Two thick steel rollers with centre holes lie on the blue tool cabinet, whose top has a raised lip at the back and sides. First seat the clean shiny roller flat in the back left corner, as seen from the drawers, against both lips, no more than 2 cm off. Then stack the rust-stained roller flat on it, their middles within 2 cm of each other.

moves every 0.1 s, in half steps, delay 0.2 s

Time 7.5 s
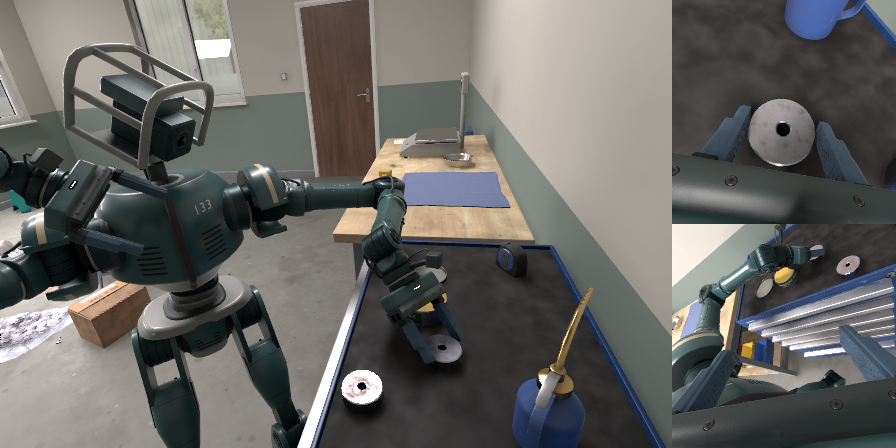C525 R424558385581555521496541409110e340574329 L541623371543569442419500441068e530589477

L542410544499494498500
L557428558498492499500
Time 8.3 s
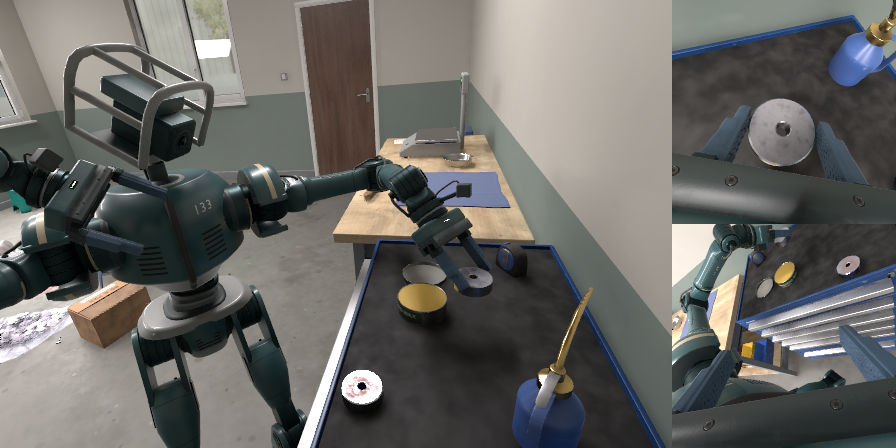C525 R424558385581555521496541409110e340574329 L564601394548569445425500434068e524579497

L579490583499490498500
L579490583500490500500
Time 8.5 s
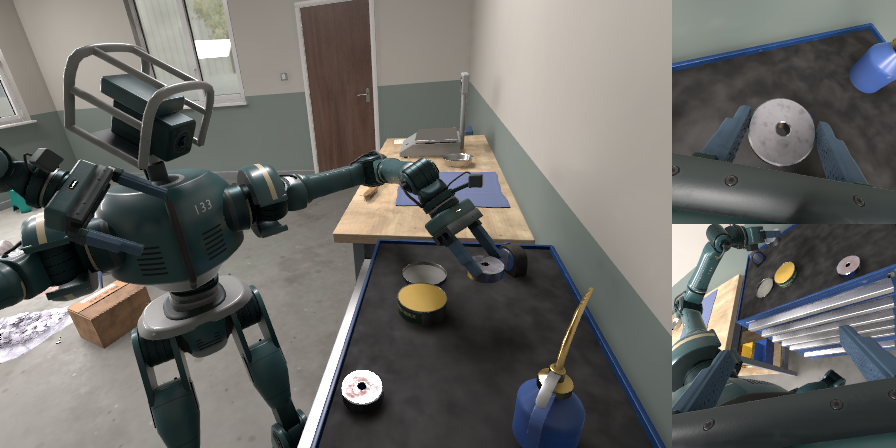C525 R424558385581555521496541409110e340574329 L572600402550569447427500432068e521577503

L579490583498492501500
L579488581498492499500e489500518
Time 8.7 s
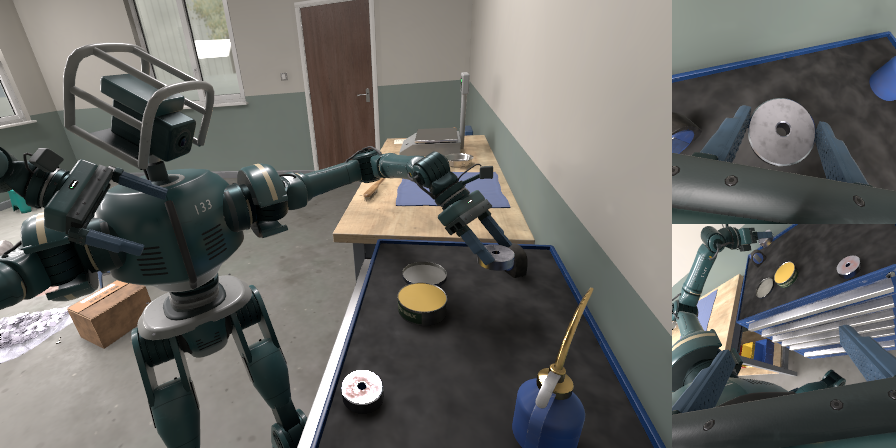C525 R424558385581555521496541409110e340574329 L581600411552568449429501429068e519575506

L579490583499492498500
L579490581499492498500
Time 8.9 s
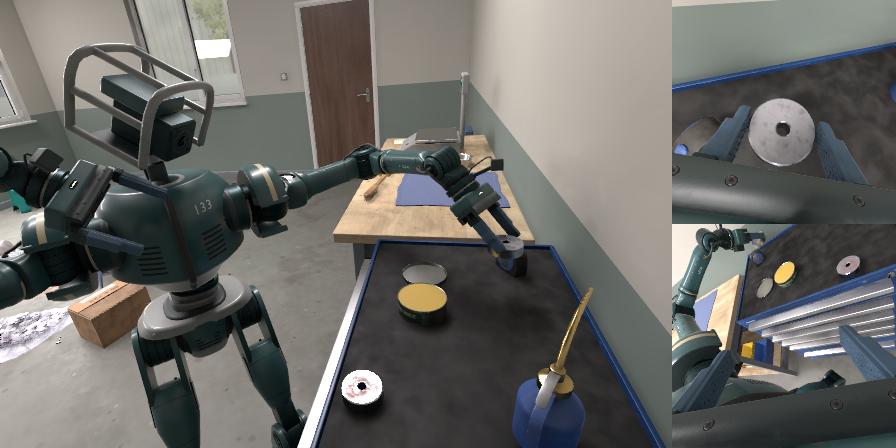C525 R424558385581555521496541409110e340574329 L589599419552569450431500428068e517575508

L579498581499492498500
L576508579499492498500
